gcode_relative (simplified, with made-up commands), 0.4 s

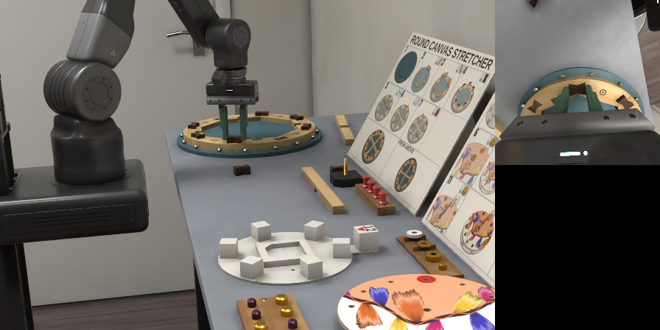R 381 148 47, 0 0 -100, -94 35 0, 31. Base. Camera 161 -1666 488, 13 95 -27, 99 -15 -5

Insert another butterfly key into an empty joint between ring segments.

G91 G1 X0.2 Y0.2 Z-5.0 A0.0 B0.0 C0.0 S45.9
